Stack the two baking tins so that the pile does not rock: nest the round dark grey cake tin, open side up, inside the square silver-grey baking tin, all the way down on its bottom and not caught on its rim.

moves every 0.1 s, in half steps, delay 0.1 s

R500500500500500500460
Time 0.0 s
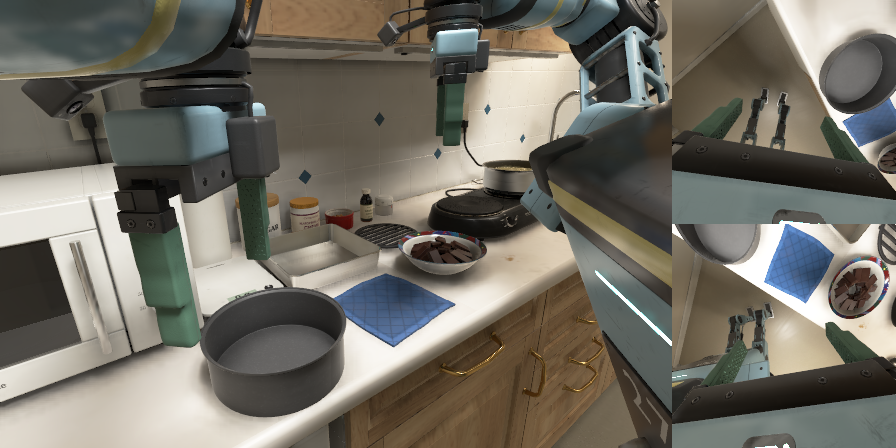C519 R541516378499600500519500598110e611481402 L479534306500600500518500598110e484496232

R488512500500506500460
R470530499498514501460
R450550496497522502460
R433566494497528502460
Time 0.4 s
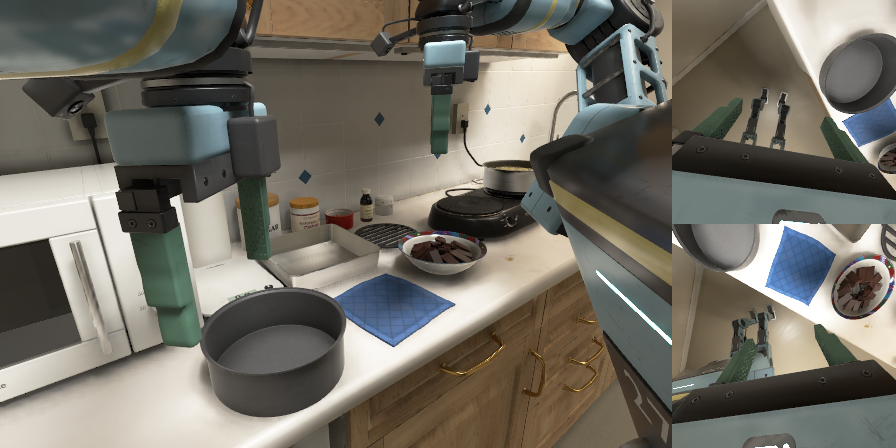C519 R537520378499600500526501597074e609481403 L480534306500600500518500598110e484496232

R424574494495532503500e443472493
R422576495496534505500e432484506
R424576494496536505500e424496515
R424578494495534503500e422494507
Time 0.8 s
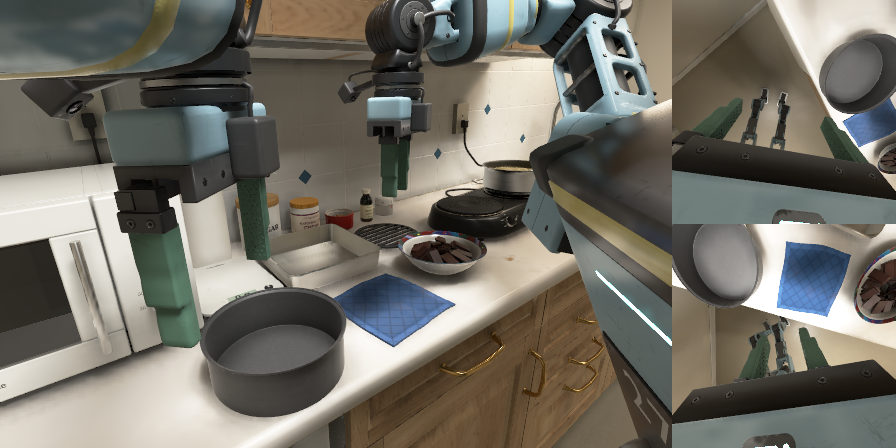C519 R521536377497600497548504588041e597476403 L480534306500600500518500598110e484496232

R426582495495534503500e420504508
R430584493496534505500e420514512
R439588493496534505500e426524518
R449594494496534505500e428526515
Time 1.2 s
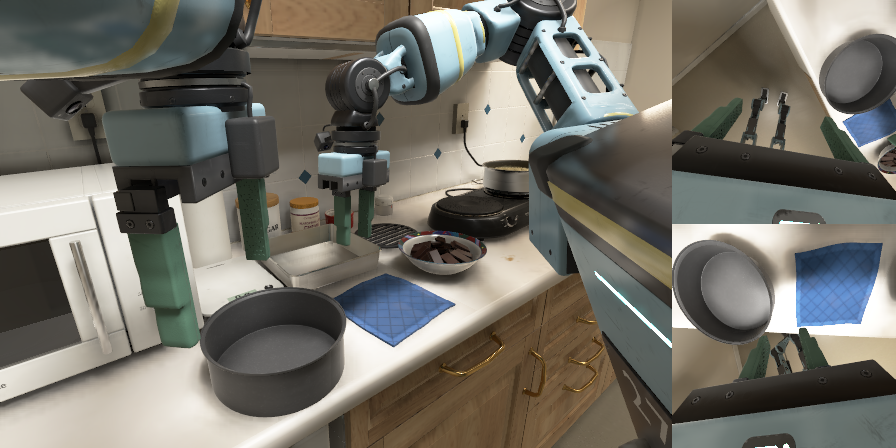C519 R505553376494600495569508572041e579477405 L479534306500600500518500598110e484497232

R463584495496530505500
R476566495496524505500e459516504
R488542495497516504500e476516506
hold
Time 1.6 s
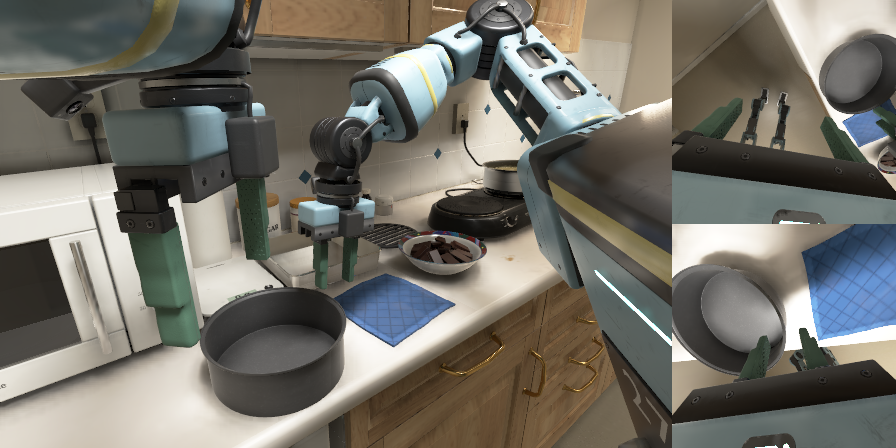C519 R498570375491599493582511557041e566481407 L479534306500600500518500598110e484496232

R500502500500500500500
hold
R500500500500500500490
R498512501
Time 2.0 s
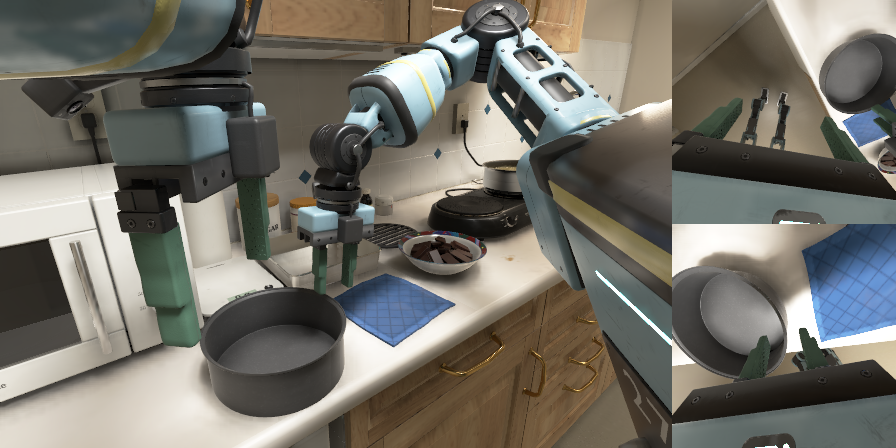C519 R498571375490599494582512556041e565482407 L479534306500600500518500598110e484496232

R497532502
R494548501
R493556499e467530511
R495554498e471534514
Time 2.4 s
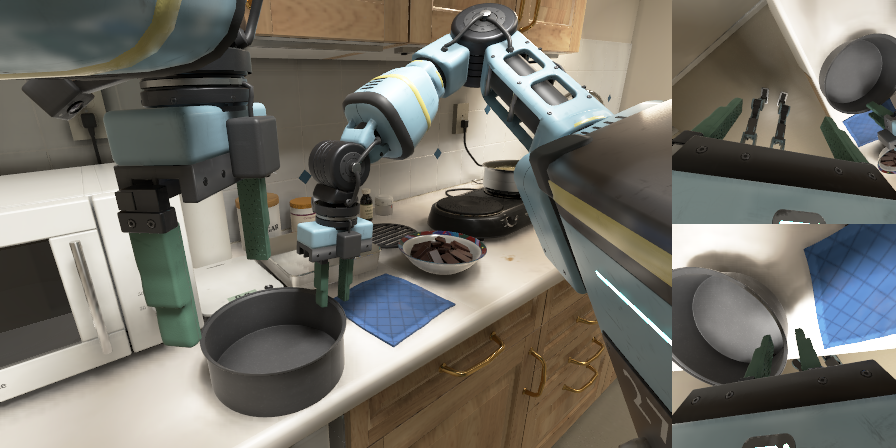C519 R497578375490599494582511556031e561484408 L479534306500600500518500598110e484496232

R496544497e476524506
R496524497
R499508498
hold
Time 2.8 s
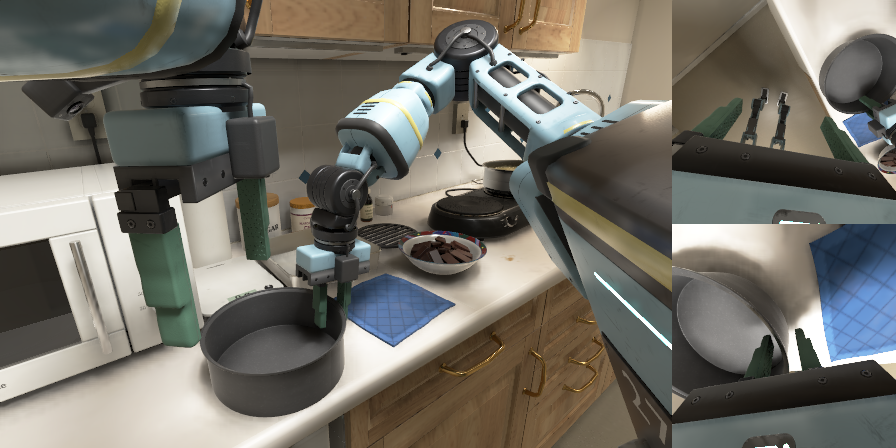C519 R495586374490599494582512556031e556489409 L479534306500600500518500598110e484497232

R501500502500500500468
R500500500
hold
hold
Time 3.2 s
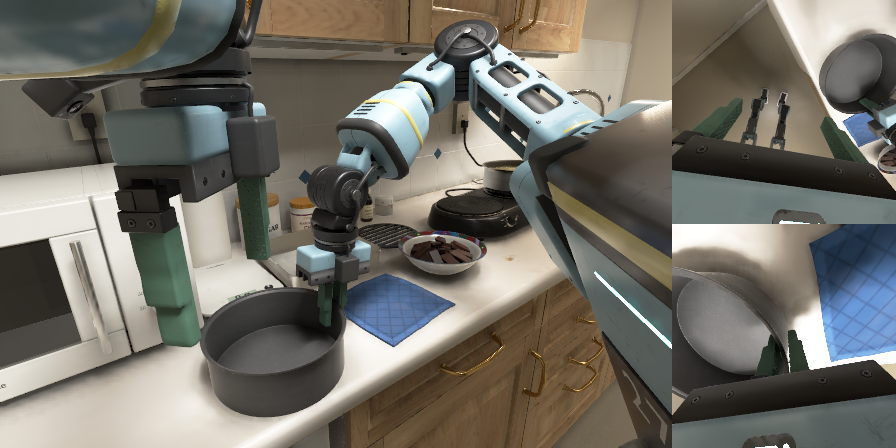C519 R496586374490599494582512556009e556489409 L479534306500600500518500598110e484497232

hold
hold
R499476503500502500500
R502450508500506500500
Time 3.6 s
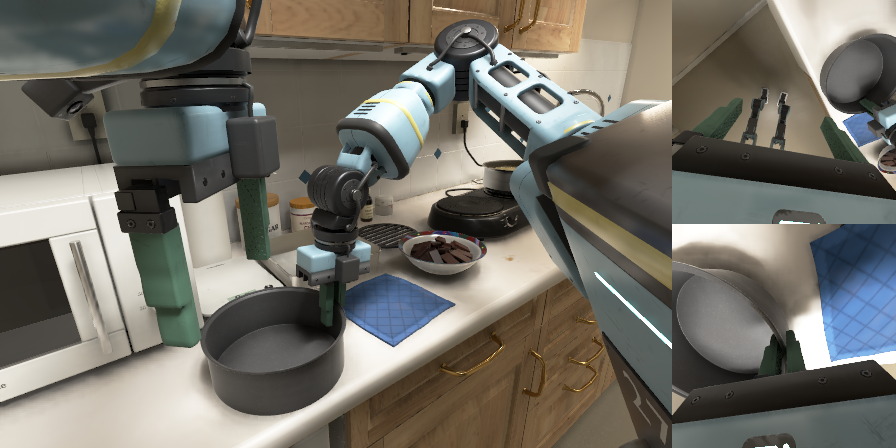C519 R496586374491599494582511556008e556489409 L479534306500600500518500598110e484497232

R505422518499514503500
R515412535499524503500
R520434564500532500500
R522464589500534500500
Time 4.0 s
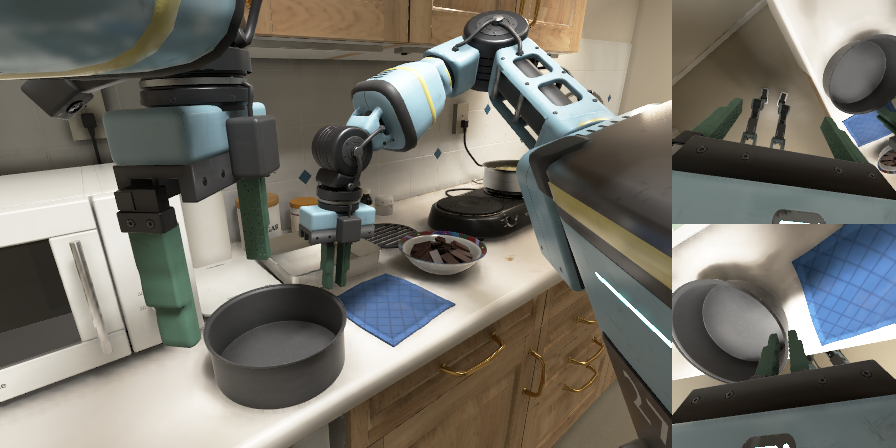C519 R498570380489599495589512545009e567485410 L480534306500600500518500598110e484497232

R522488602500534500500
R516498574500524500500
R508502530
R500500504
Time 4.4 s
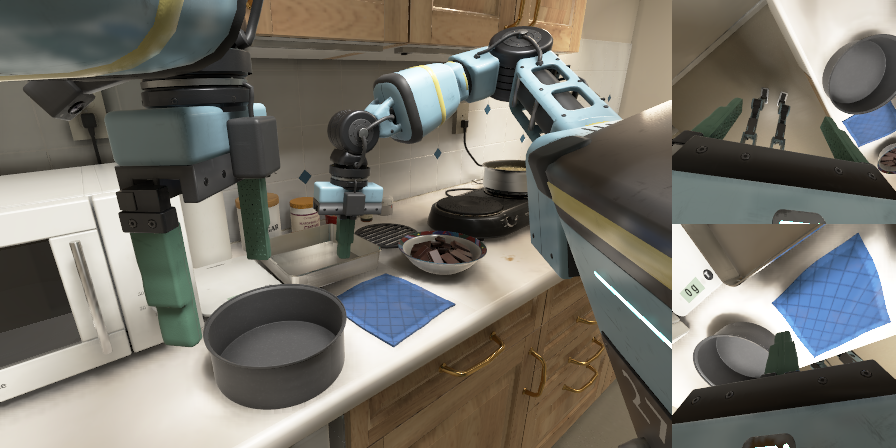C519 R502567397488599496596512526000e580490415 L480534306500600500518500598110e484497232

hold
R498500492500496500540
R496498480500490500540
R492496461500482500540
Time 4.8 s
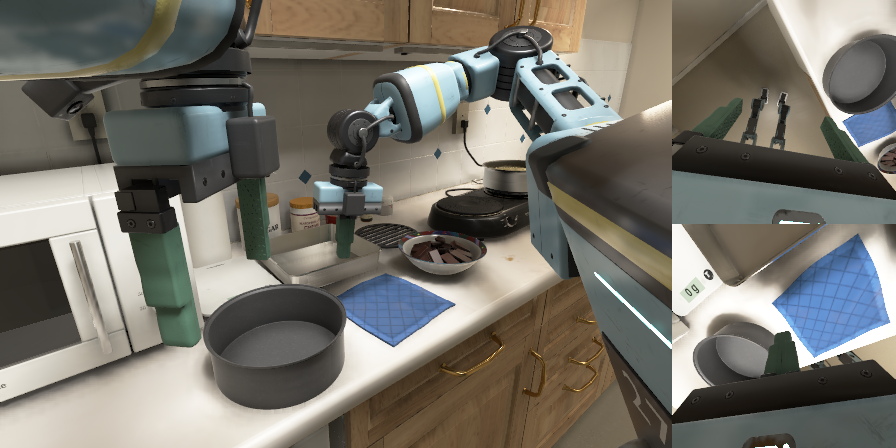C519 R502567396488599497595512528006e580490415 L480534306500600500518500598110e484497232

R486494446500476500529
R484500438500472500500
R485508440499470498500
R489516451499474498500
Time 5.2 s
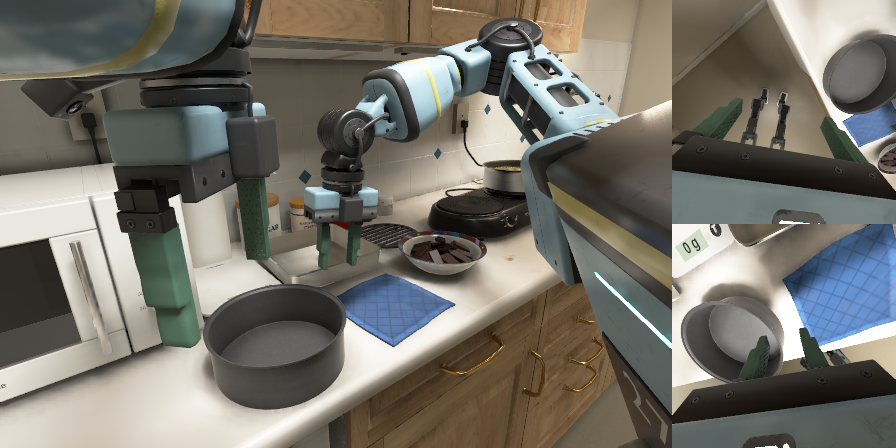C519 R499567384490599495589511545042e574488413 L479534306500600500518500598110e484497232

R491520468500480500500
R496518484498488501500
hold
R500502500
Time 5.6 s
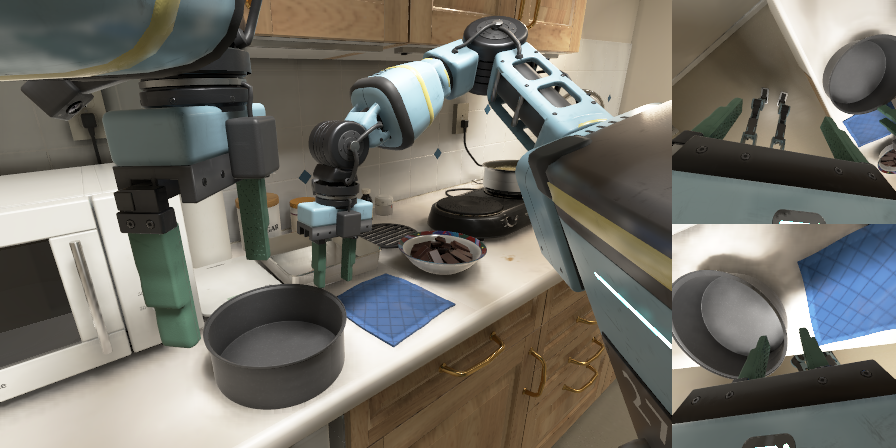C519 R497570378491599493582511556042e567487412 L479534306500600500518500598110e484497232

hold
hold
R497520499501500502490
R496542497
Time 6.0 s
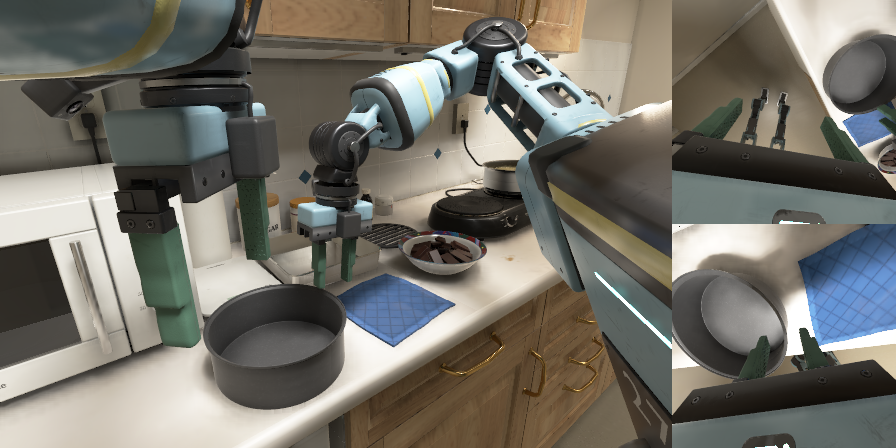C519 R497572378490599494582512556038e566488412 L480534306500600500518500598110e484497232

R496556497502500499500
R494558497
R495550496
R497536499
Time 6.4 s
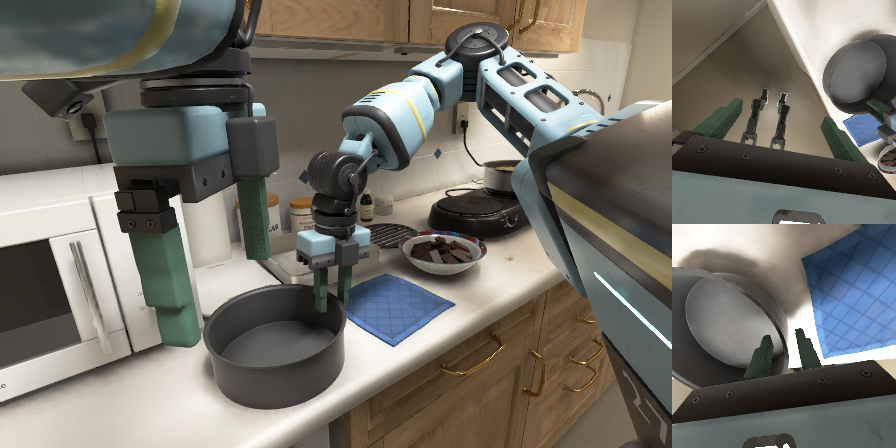C519 R496583378491599494582511556032e561489411 L479534306500600500518500598110e484497232

R500520500
hold
hold
R500498500500500500468
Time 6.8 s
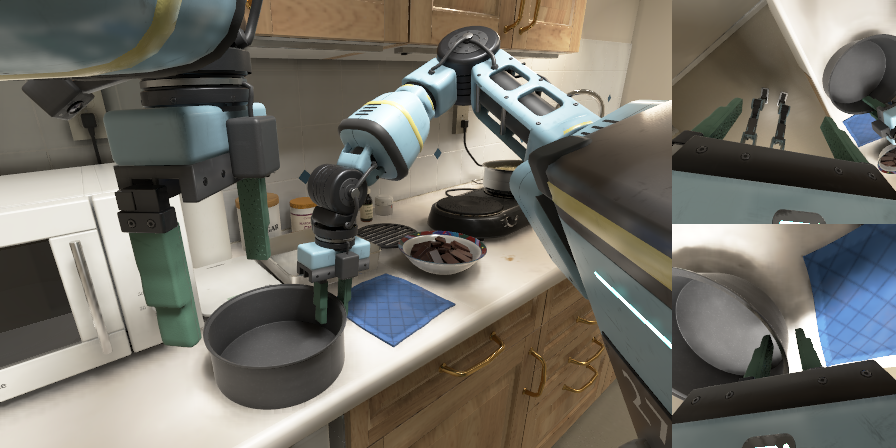C519 R496586378491599494582511556032e558491411 L479534306500600500518500598110e484497232

hold
hold
R500500500
hold
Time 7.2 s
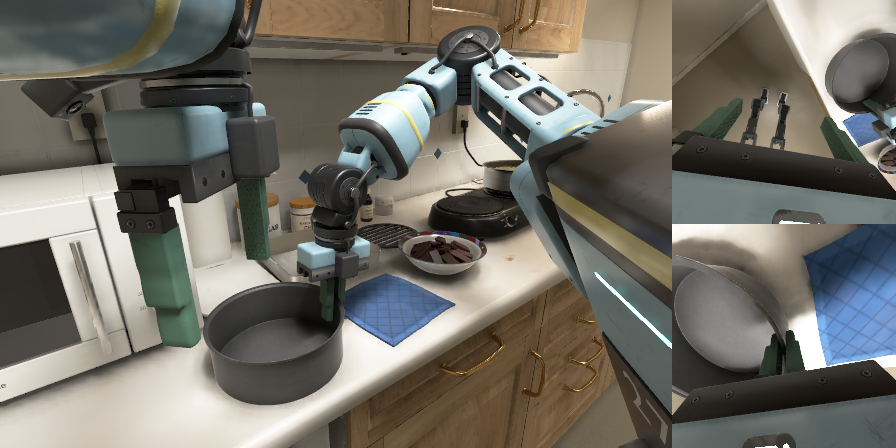C519 R496586378491599494582511556007e558491411 L479534306500600500518500598110e484497232

R500500500
hold
hold
R501476502
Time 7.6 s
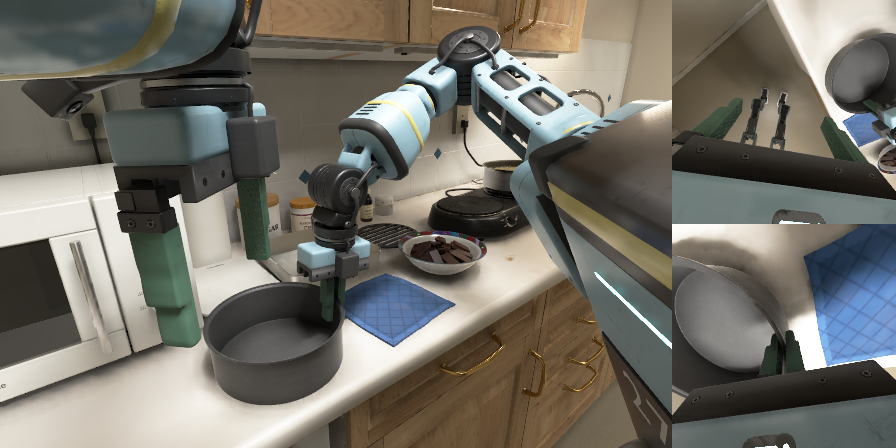C519 R496586378490599494582511556007e558491411 L479534306500600500518500598110e484497232

R503452505500504500500
R504426516499514503500
R512414530499524503500e564480503
R518428557499530503500e571492509
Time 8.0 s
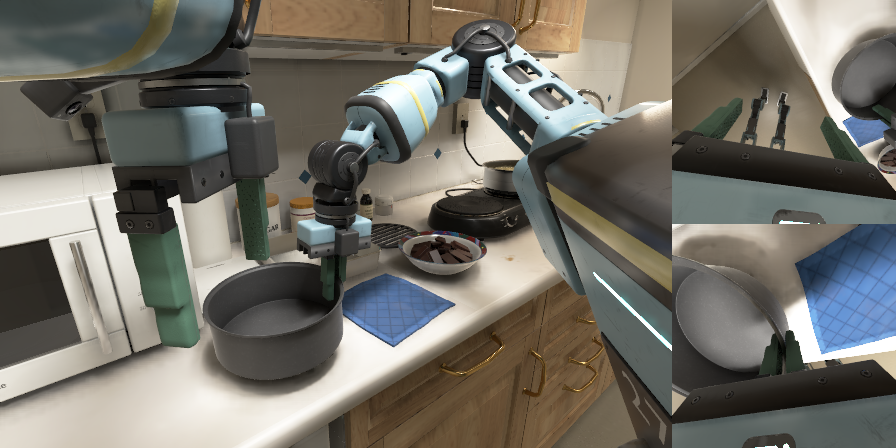C519 R497575380491599495586510550007e563488411 L479534306500600500518500598110e484497232

R520454581499532503500
R521480596499534503500
R521494600501534502500
R520502601501536502500
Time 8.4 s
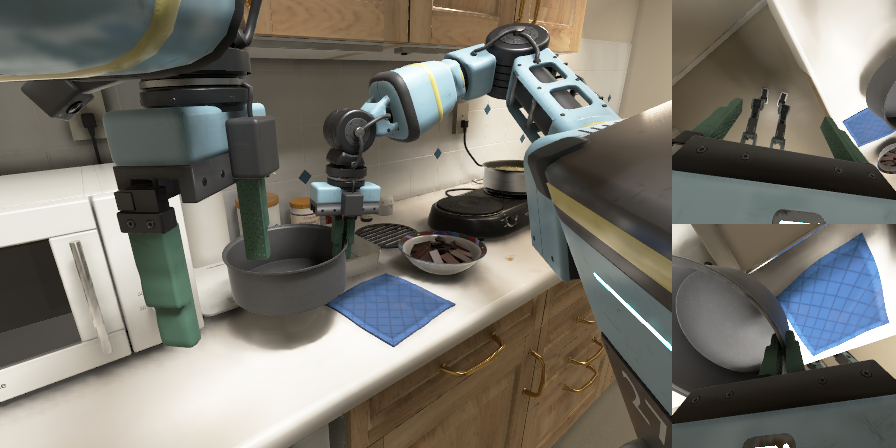C519 R502567398490599497596511527007e578489414 L479534306500600500518500598110e484497232

R518504602501536502500e536522512
R516506603501534502500e528518510
R513506602501534502500e521516509
R511506602502534503500e514516508
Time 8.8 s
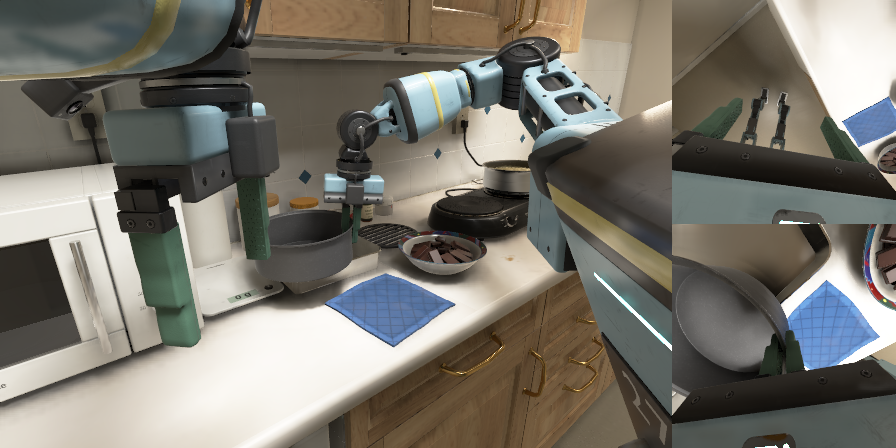C519 R506568419490600500600510501007e586494417 L479534306500600500518500598110e484497232

R509506598502534503500e507516508
R508506580502526503500e501514506
R505504559502518503500
R501500531502510503500
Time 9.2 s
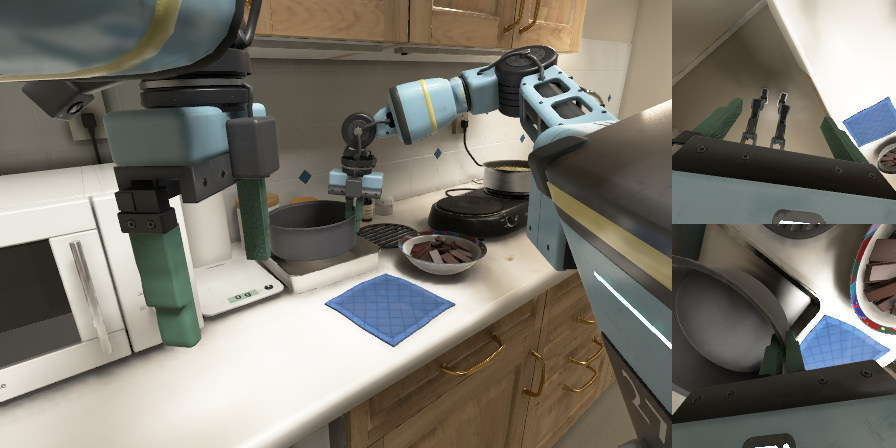C519 R509570438490599502597510479007e587497419 L479534306500600500518500598110e484497232

hold
hold
hold
hold
